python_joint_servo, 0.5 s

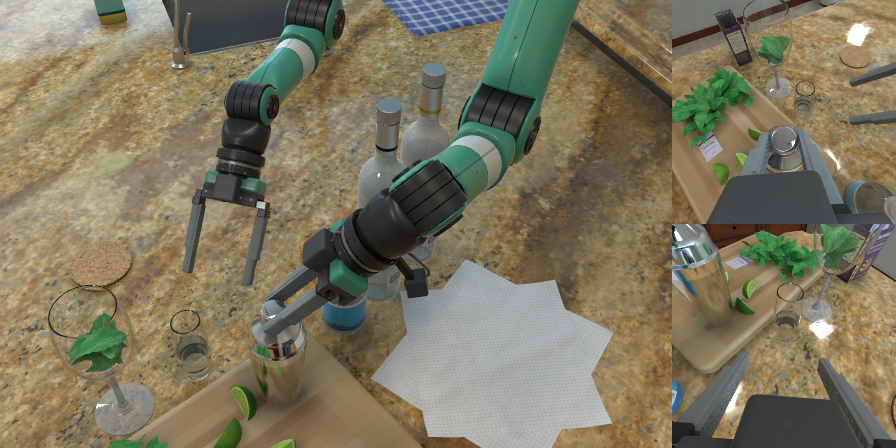R joints -21 9 87 6 -48 -7, 457 -8 103, 66 33 -67, 44 -90 0, 80. L joints 12 29 84 -145 89 127, 503 163 201, 44 -49 -75, -75 -66 0, 32. Torso joints 495. Base. Camera 822 541 845, -52 -47 -71, -67 75 0
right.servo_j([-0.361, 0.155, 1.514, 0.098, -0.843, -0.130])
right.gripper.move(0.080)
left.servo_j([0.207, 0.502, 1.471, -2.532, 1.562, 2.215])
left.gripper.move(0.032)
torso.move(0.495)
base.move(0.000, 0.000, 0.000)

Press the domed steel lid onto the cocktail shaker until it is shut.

left.servo_j([0.202, 0.509, 1.472, -2.540, 1.571, 2.223])
left.gripper.move(0.000)
